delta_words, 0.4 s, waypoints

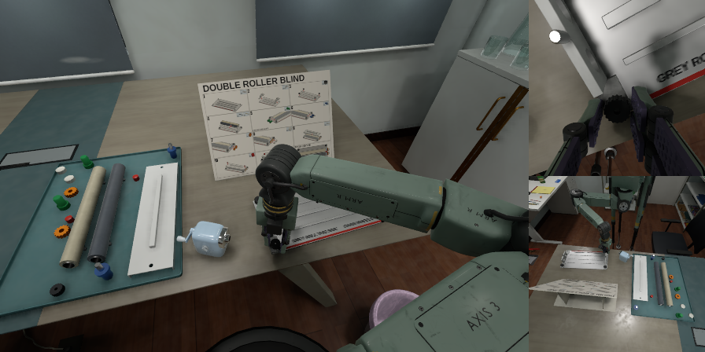R 28 558 335, 0 100 0, 98 0 -18, 28. Base. Head 2 45. Camera 1345, 0 70 71, 100 0 0

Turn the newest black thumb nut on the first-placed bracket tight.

R right 0 ccw 40 close 12 B500500500 E501500
